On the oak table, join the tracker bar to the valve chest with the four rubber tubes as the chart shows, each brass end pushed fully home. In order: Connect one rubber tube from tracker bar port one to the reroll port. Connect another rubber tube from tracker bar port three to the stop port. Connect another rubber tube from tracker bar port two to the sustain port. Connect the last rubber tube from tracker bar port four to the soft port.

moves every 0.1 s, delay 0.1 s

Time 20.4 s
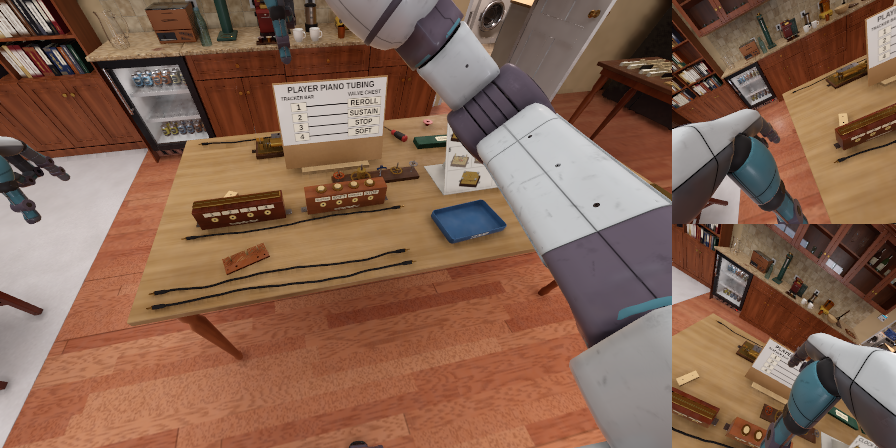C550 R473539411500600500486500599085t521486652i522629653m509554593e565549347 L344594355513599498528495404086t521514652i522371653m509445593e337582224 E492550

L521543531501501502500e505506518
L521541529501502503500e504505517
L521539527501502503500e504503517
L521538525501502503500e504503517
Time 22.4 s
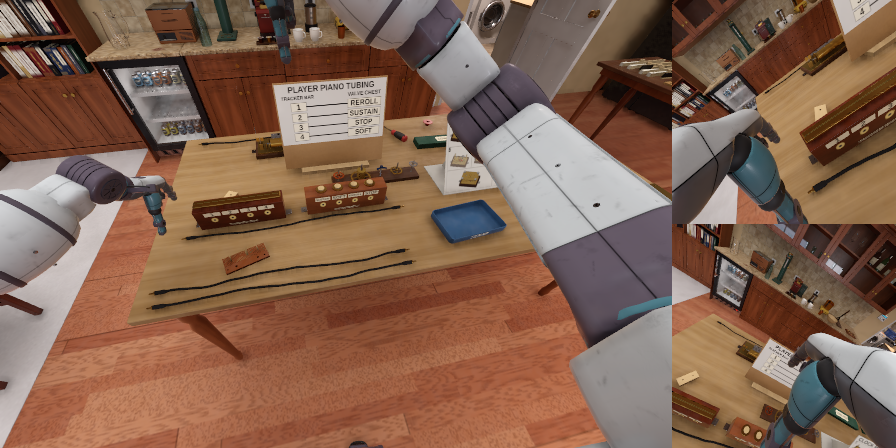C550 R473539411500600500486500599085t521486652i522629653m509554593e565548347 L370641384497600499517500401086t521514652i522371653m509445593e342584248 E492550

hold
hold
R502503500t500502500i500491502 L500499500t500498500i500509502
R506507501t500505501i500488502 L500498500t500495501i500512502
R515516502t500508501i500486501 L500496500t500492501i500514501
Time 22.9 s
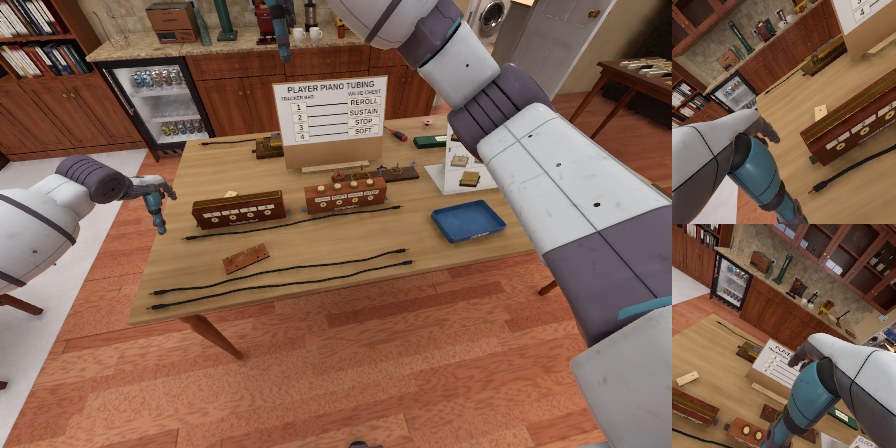C550 R473540411500600500486500599081t522488652i522624654m509554593e566549347 L370640384497600499517500401081t522512652i522376654m509445593e342584249 E492550

R523524503t500509501i500489500 L500493500t500491501i500511500
R531532504t500510500i500490500 L501490501t500490500i500510500
R534536504500499500500t500510500i500490498 L501489501t500490500i500510498
R535538504t500511500i500489493 L500490500t500489500i500511493
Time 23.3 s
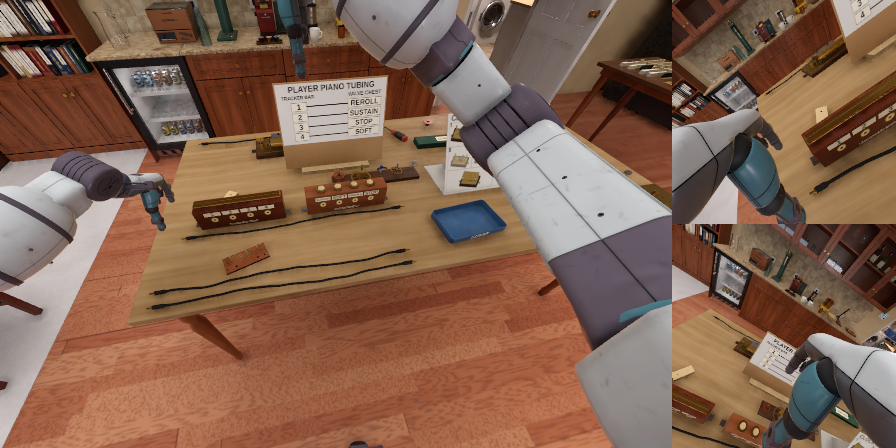C550 R481549412500600500486500599064t522498653i522610654m509554593e574556345 L370638384497600499517500401064t522502653i522390654m509445593e342583249 E492550

R534538504500499499500t500511500i501490487e536523486 L499491500t500489500i501510487
R534537504t500510497i502491484e535520485 L499492500t500490497i502509484
R534537503t501510490i503491488e534521484 L500495500t501490490i503509488
R535539503t502511483i502491494e533523483 Lt502489483i502509494
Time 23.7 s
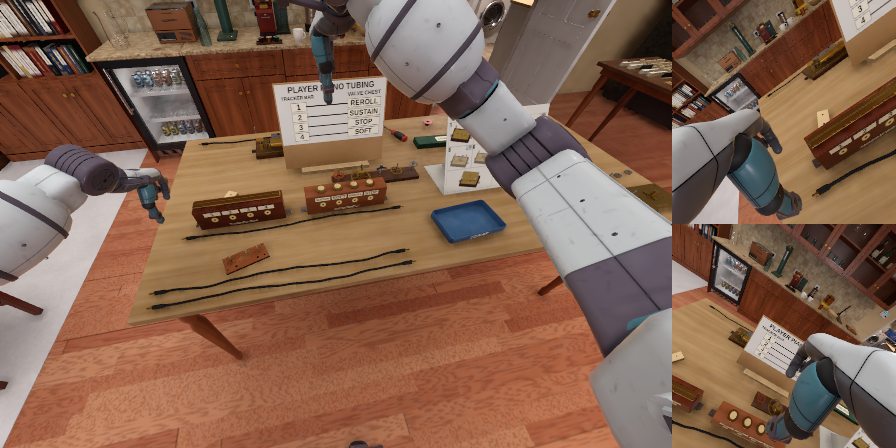C550 R495564414501600501485499599043t522512653i523595641m509554593e588566340 L370634385497600500517500401043t522488653i523405641m509445593e342582249 E492550

R535539504t502509484i502491499e532521482 L501500500t502491484i502510499
R535537505500499500500t501508490i501495500 Lt501492490i501505500
R534538504t500509496i500495500 Lt500491496i500505500
R534539503t500509499 Lt500491499i500503500
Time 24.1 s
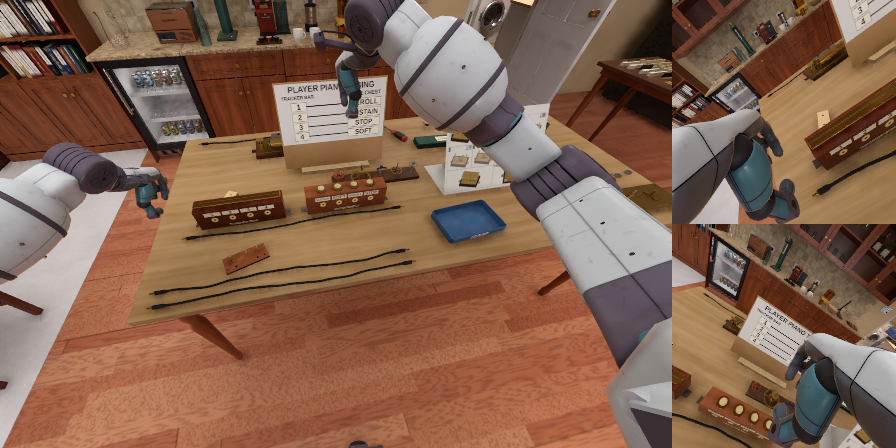C550 R509580415501600501485500599025t524524635i526584635m509554593e601575332 L370633385497600500517500401024t524476635i526416635m509445593e342582249 E492550

R534538503500499499500t500507499i500497500 Lt500493499
R535537504t500502500 Lt500498500
R535538504t500501500 Lt500499500
R535538504t500502500e526510478 Lt500498500
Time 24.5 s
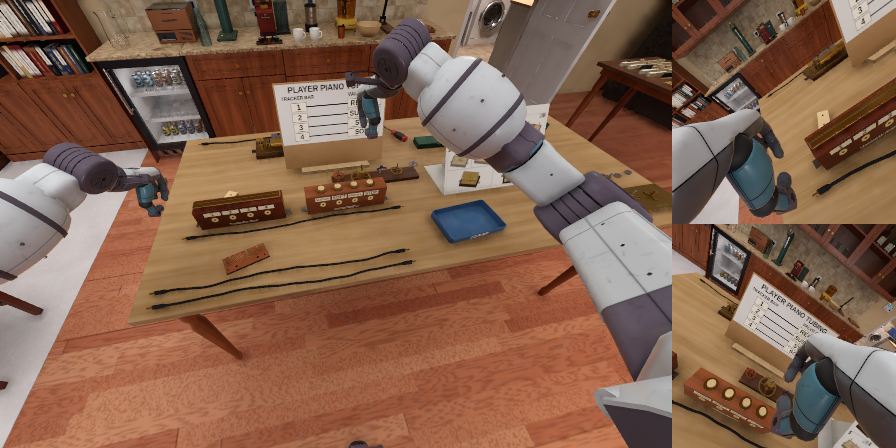C550 R524596416502600500483500599014t524533633i526581635m509554593e612582323 L370634385497600499517500401014t524467633i526419635m509445593e342582249 E492550

R535538504t500500499i500498499 Lt500500499i500502499
R534538504t501504498i501495498m500500497 Lt501496498i501505498m500501497
R534539503500499500500t500500499i500499500m500501500 Lt500500499i500501500m500501500
R534538504t500501501i500502501m500500501 L499500501t500497499i500502499m500500499
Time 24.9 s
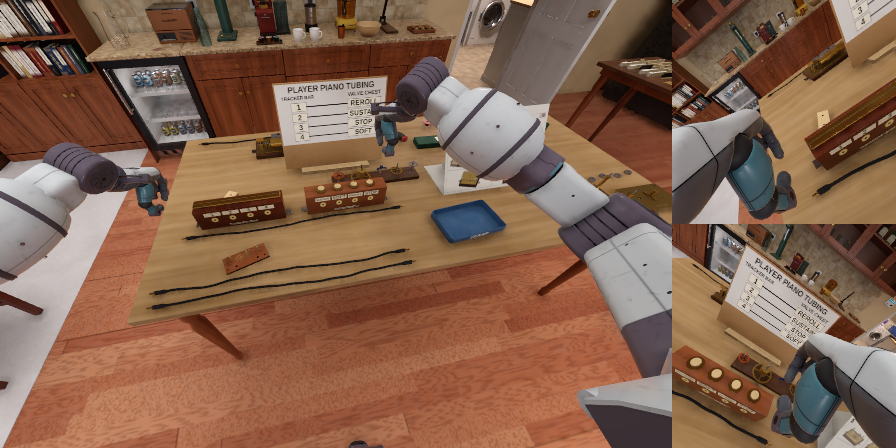C550 R538611418502600500483500599011t524535633i526579634m509554592e622586314 L370634385497600499517500401012t524465633i526421634m509445592e342582249 E492550

R535537504 L499500501t500500501i500497501m500500501
R535537504501500499500 L500502500
R535537503501499499500e517503482 L500506500
R532535503 L500511500
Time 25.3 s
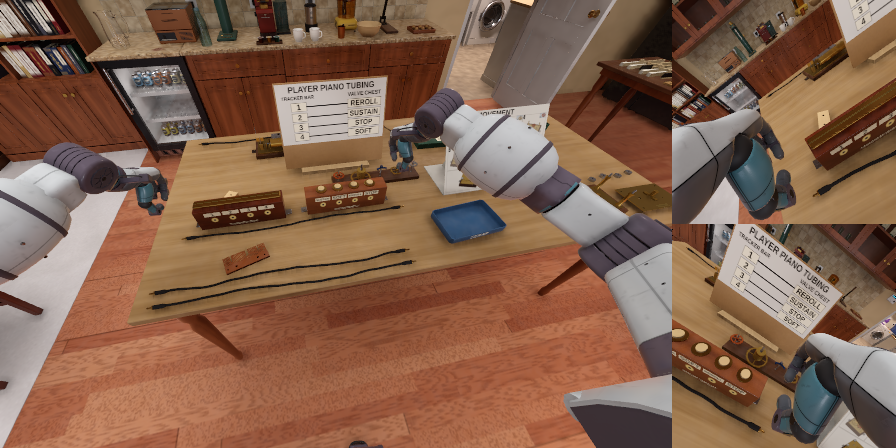C550 R554629420503600500482500598012t524535634i526580635m509554593e631590304 L370634385497600499517500401011t524464633i526420635m509446592e342582249 E492550

R529530503 L500516500
R520522503 L500515500
R512512502 L500511500
R505505500 L500505500
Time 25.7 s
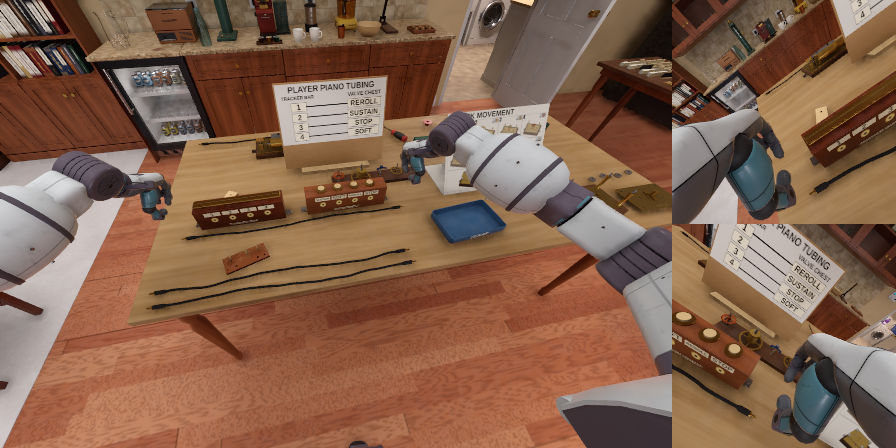C550 R564639420503600501481500598012t524535634i526581635m509554593e634590300 L370639385497600499517500401011t524464633i526419635m509446592e342584249 E492550

hold
hold
R500500500
R500501500t500502500i500498500 L500501500t500499500i500501500
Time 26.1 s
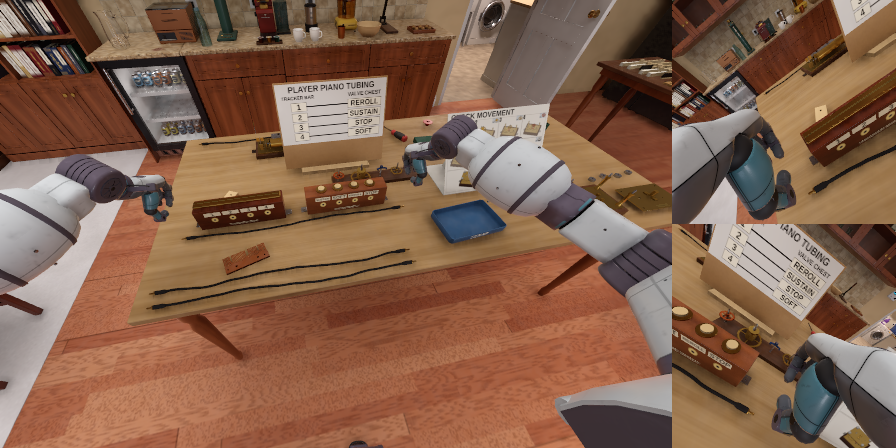C550 R565640421503600501481500598012t524535634i526581635m509554593e634591300 L370641385497600499517500401011t524464633i526419635m509446592e343585249 E492550

R499505499t500502499i500498499 L501504500501500501500t500497499i500502499
R496510498501500500500t500505498i500495498m500500497 L502510499501499501500t500499500i500501500
R492522496502499500500t500499500i500499500m499500500 L505522498502499501500t500498499i500502499
R489534494503499500500t500502499i500497499m500500499 L508532497503498500500t500495498i500505498m500500497
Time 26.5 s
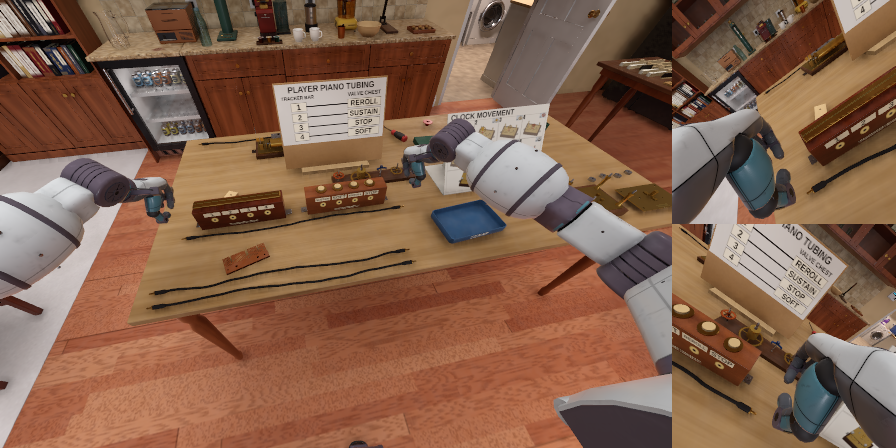C550 R564643420503600502481499598007t524539632i526577634m509554591e634592299 L370643385496600500518501402008t524462633i526421635m509446592e343585248 E492550

R487543492504500501500t500499501i500502501m500500502 L510542496504498501500t501491497i501508497m500501496
R486545491505500501500e495520489 L510543496505498501500t500502501i500498501m500500501
R487542492504499501500 L509542496504498501500
R491537494503499500500 L507537496503498501500e507515496
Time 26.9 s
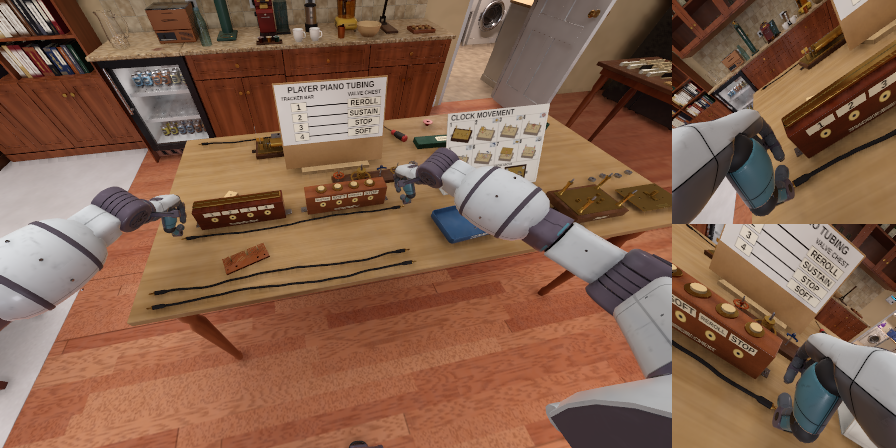C550 R558662417502600507480493598008t524538633i527579635m509554593e631601295 L375662383495600506521507402005t525460632i527422634m509446592e347595245 E492550

R495530497502500500500 L504530498
R498524499 L501523499
R499516500 L500516500501500500500
R500510500 L500510500
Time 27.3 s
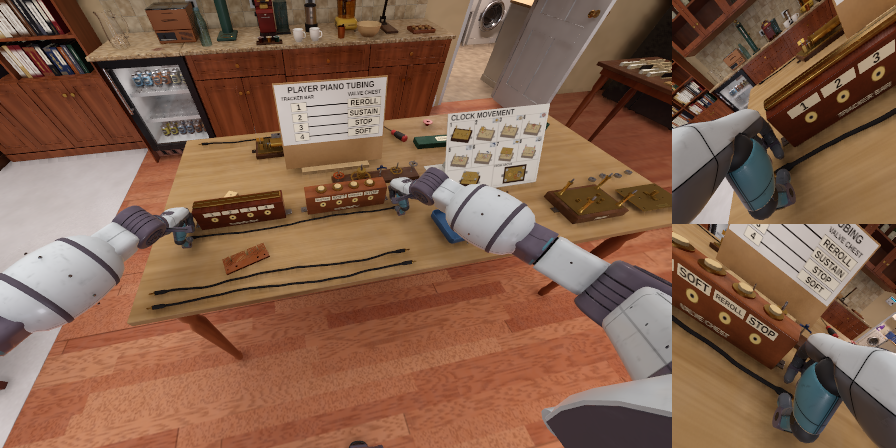C550 R556672416502600509480492598008t524538633i527579635m509554593e629605293 L376672382494600508521509403009t524462633i526421635m509446593e349599245 E492550

R500506499 L500505500
L500503499
R500502500
hold
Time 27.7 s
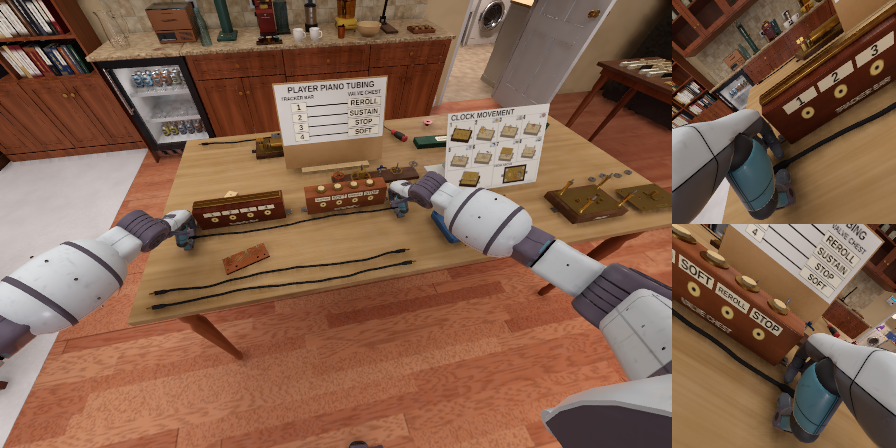C550 R556674416502600509480492598008t524538633i526579635m509554593e628606293 L376673383494600508521509403009t524462633i526421635m509446593e349599245 E492550

R500500500
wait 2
R500501500
L500501500
R500502500 L500502501
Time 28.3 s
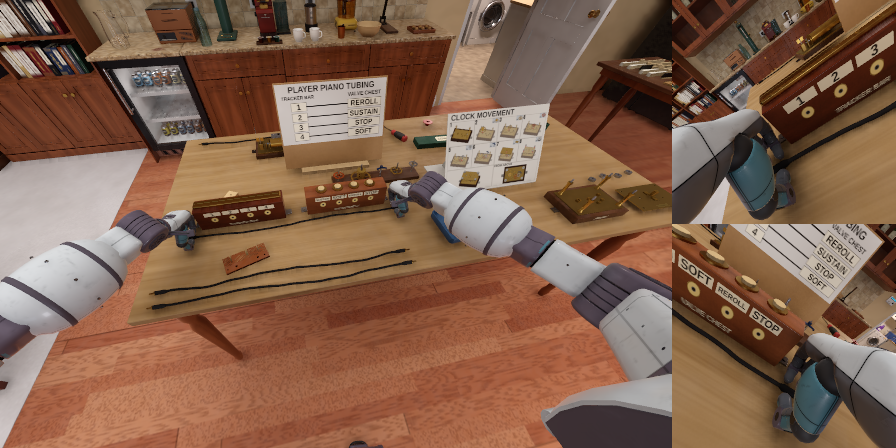C550 R556674416502600509480492598008t524538633i527579635m509554593e628606293 L376673382494600508521509403009t524462633i526421635m509446593e349599245 E492550

hold
R500502500 Lt500500501
hold
Rt500499500
R500502501t500502500i500499500 Lt500498501i500501501
Rt500505500i500495500 Lt500496500i500504500
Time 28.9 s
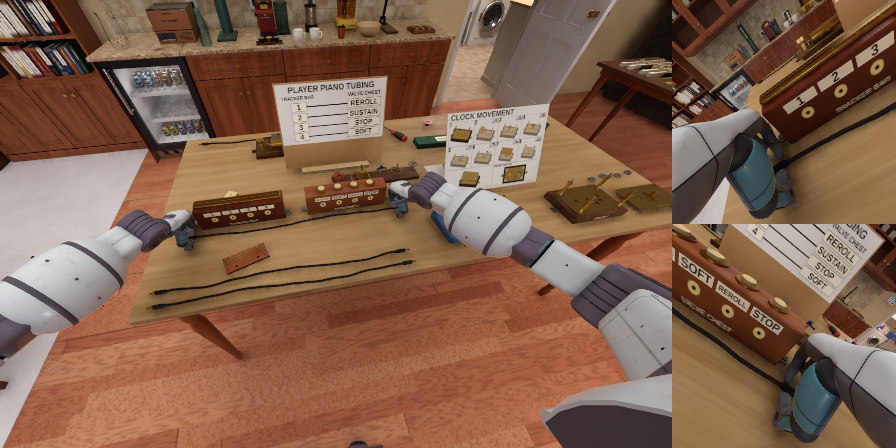C550 R556675416502600509480492598008t524538633i527579635m509554593e628606293 L376674383494600508521509403008t524462633i526421635m509446593e349600245 E492550

Rt500504500 Lt500496500i500505500
Ri501495500 L499501500t500497500i500505500
Rt500502501i501495500 Lt500498500i501504500
Lt500498500i501505500
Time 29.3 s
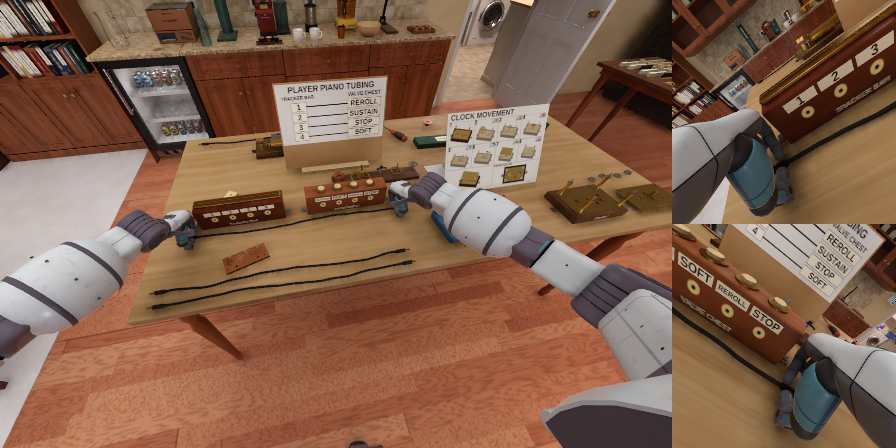C550 R557675416502600509480492598001t524542632i527573635m509554593e628606293 L375674383494600508521509403002t524458633i527426635m509446593e349600245 E492550

Rt500503501i500501500 Lt500497500i501505500
R500501500t500500499i500499499m500500499 Lt500497500i499500500
Rt500502498i500496498m500500497 L501501501t500500499i500501499
Rt501503498i501493497m500499496 Lt500498498i500503497m500500497
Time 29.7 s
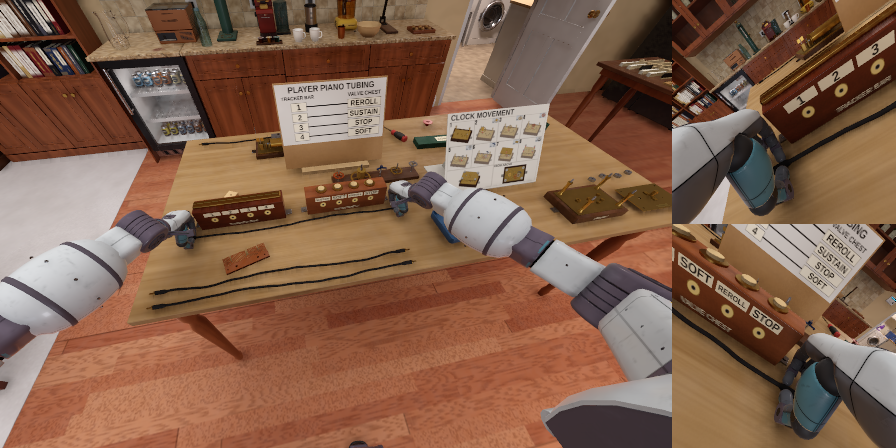C550 R557675416502600509480492598000t524544633i527572635m509554593e628606293 L375674383494600508521509403000t524457633i527428636m509446593e349599245 E492550

Rm500500496 Lt501496498i501506497m500501496
Rt501505498m500500496 L500501500
R500501500i501495498m500500496 Lt501495498m500500496
Rm500500496 Li501505498m500500496
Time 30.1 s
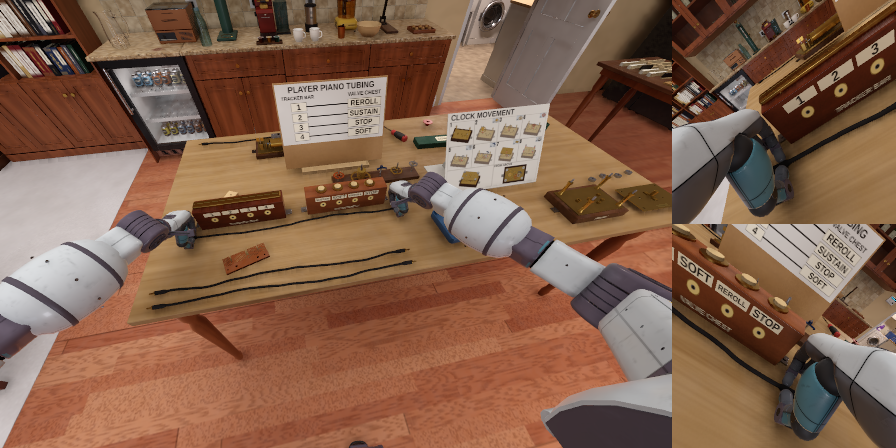C550 R557675416502600509480492598000t524544632i527570634m509554587e628606293 L376674383494600508521509403000t524456632i527430634m509447588e349600245 E492550

R500502500m500500496 L500501500m500500496
Lm500500496
Rm500500496 L500502500
Lm500500496
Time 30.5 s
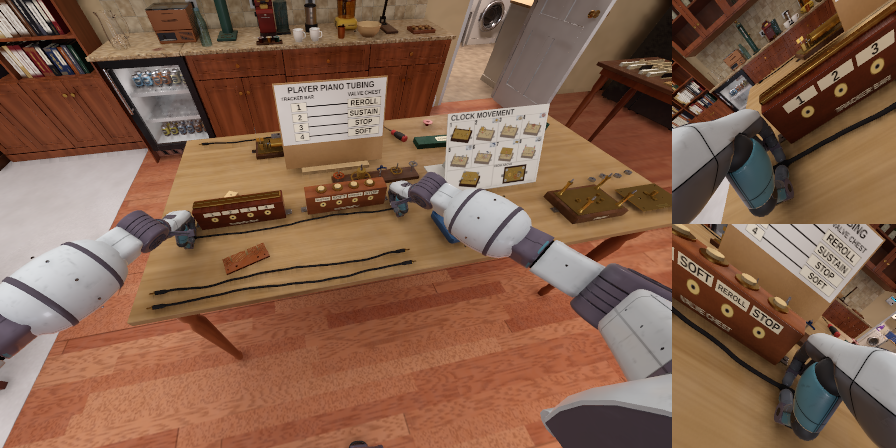C550 R557675416502600509480491598000t524544632i528570635m509554583e628606293 L375674383494600508521509403000t524456632i527430634m509446583e349600245 E492550

hold
Rm500501498
Lt501495499m500498498
L500501500
R500501500
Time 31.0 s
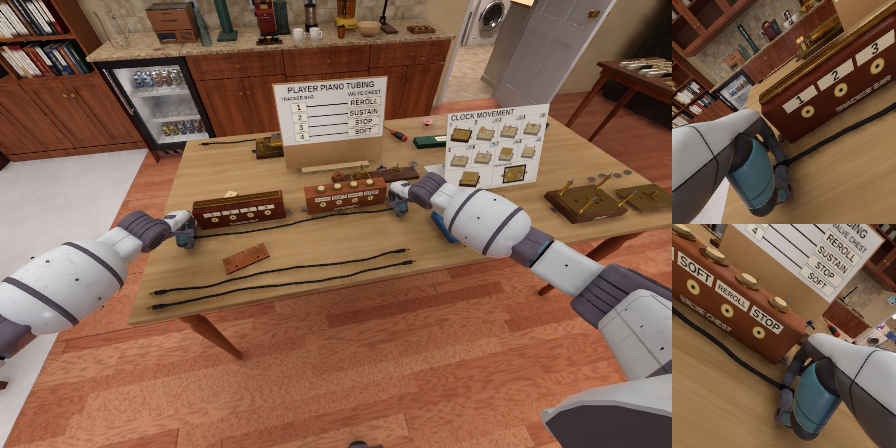C550 R557675416502600509480491598000t524544632i528570635m509555579e628606293 L375674383494600508522509403000t524456632i527430634m509445579e349600245 E492550

hold
hold
R500500500t501510496i501490495m500500501 L500500500t502490496i502510495m500500501
R500498500t502516492i503485491 L500498500t502484492i503516491
R500494500t503518491i504483490 L500494501t503482491i504518490
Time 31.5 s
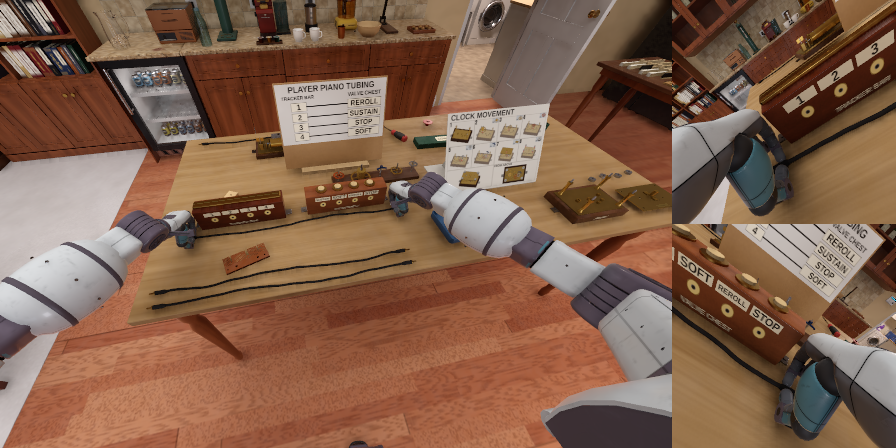C550 R557675416502600509480492598000t524545632i527570635m509555580e628606293 L376674382494600508521509403000t524455632i528430635m509444580e349600244 E492550

R499489500t503519491i504482490m500501500 L500489501t503482491i503519489
R500483499m500501499 L500483499t503481491m500500499
R500478496499499500500i504482489 L501478496499501499500
R500466492497498501500 L503467492497503498500t503481490
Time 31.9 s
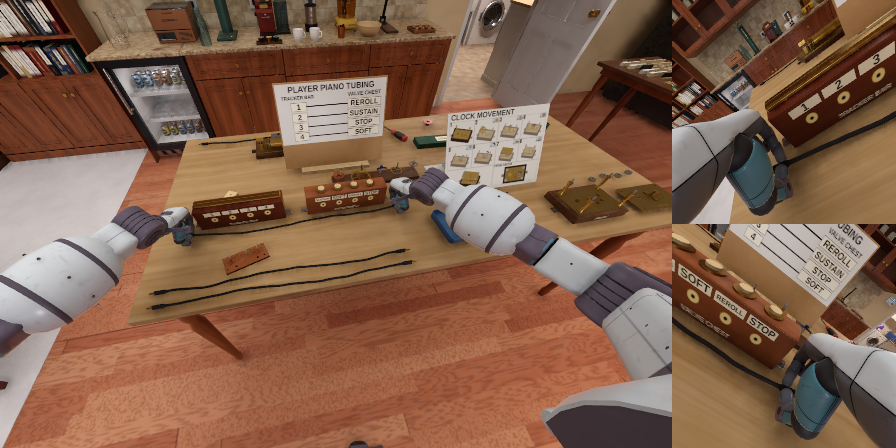C550 R556670415502600509480492598000t524545632i527570635m509556579e629605293 L376669382494600508521509403000t524455632i528431636m509444579e348598244 E492550

R499456488496497501500 L503458488496505498500
R497448486495495501500 L505451485496508497500
R495448484494492501500e515472506 L506451484495510497500
R489454485495486500500 L509455488496516498500
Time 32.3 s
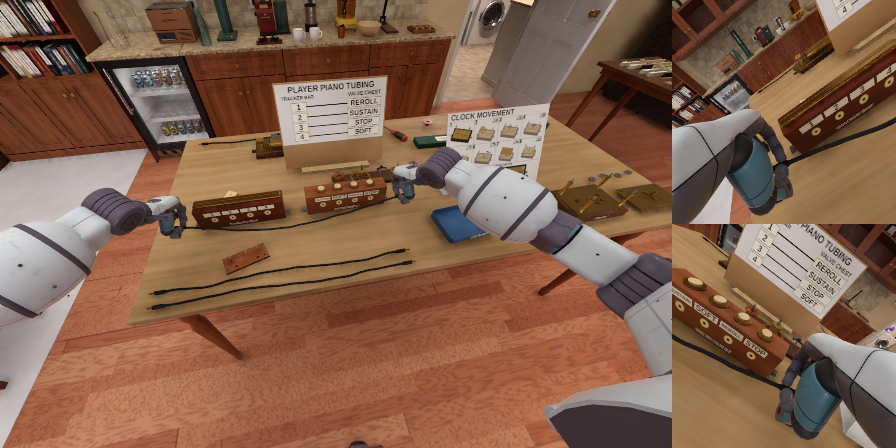C550 R555649410500600503473497596000t524545632i527570635m509556579e636595294 L378649376498600503512503401000t524455632i528430636m509444579e341586241 E492550

R483462487496479500500 L511463492497523498500
R477470489497473500500 L512471496497528498500
R475472492498469501500 L512472499498531499500
R473474492499467501500 L514474500499533499500
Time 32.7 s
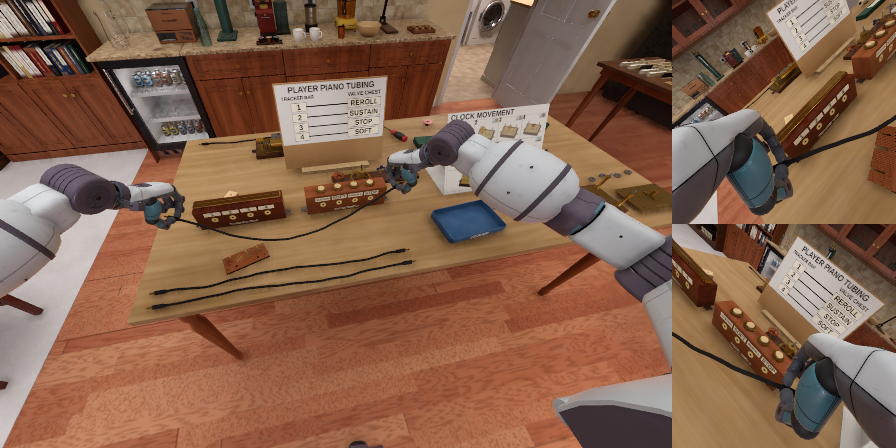C550 R548636405501600501446500584000t524546632i527570635m509556579e638589296 L382637374499600500481500402000t524455632i528430636m509444579e338579240 E492550

R473475492499467501500 L514475500500533499500e500491513
R472475492499467501500 L514475500500533498500
R473476492499468501500 L513475500499532498500
R473479492499469501500 L515479500499531499500
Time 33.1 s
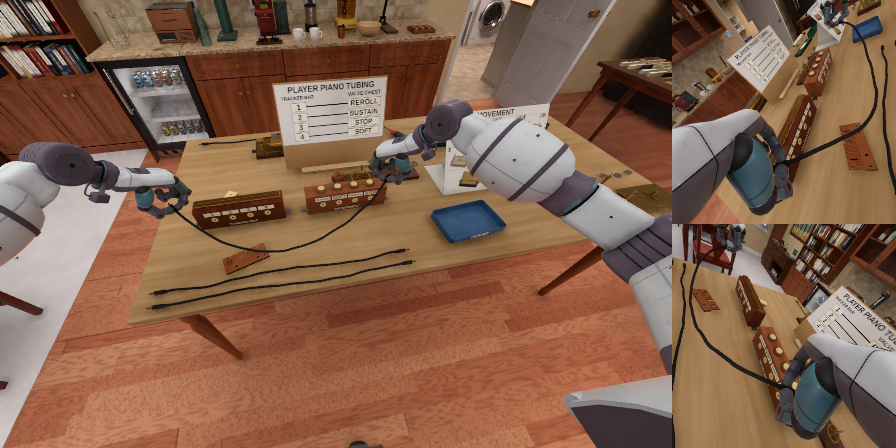C550 R536625401501600501412500547000t524546632i527570635m509556579e632585305 L388625373499600501435500424000t524455632i528430636m509444579e339576247 E492550

R475485493498471500500 L516485501499529499500
R478499495498476500500 L519499503498524500500
R481513498498482500500 L522513505498518500500
R485526499498488499500e481508511 L525526507497513500500
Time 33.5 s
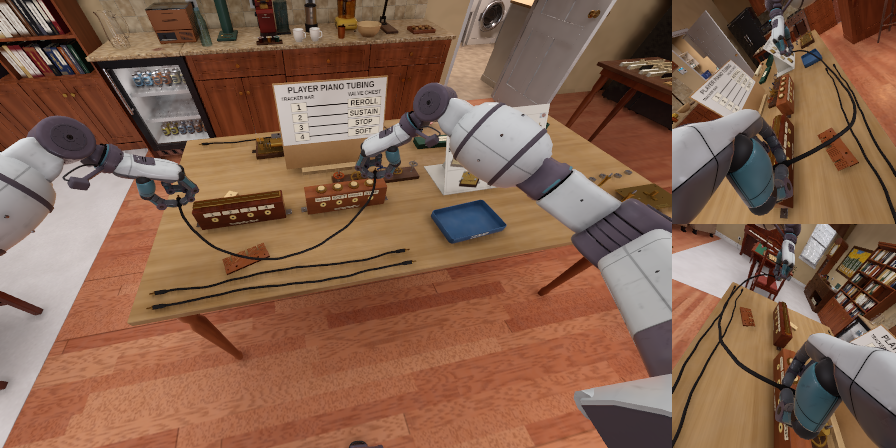C550 R528623399501600500401501517000t524546632i527570635m509556579e625585312 L394623374499600500415499448000t524454632i528430636m509444579e342578254 E492550

R487531500498490499500e483508509 L526530508498510501500
R487533500498491499500 L527532508498509501500
R487534499499491499500 L527533507498508501500
R487533499499492498500 L526533507498508501500
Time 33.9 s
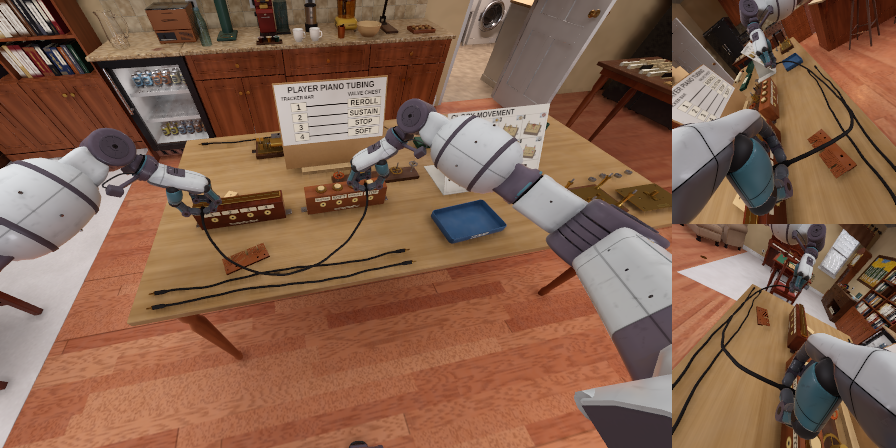C550 R523636398502600498400502502000t524546632i527570635m509556579e618589316 L405635376498600497408497461000t524454632i528430636m509444579e349585263 E492550

R487533500499492498500 L526532507499509501500e518513519
R488532499499492498500 L524530506499508501500
R489528499500493499500 L522526506499507501500
R493520500500495499500 L516519504499505501500
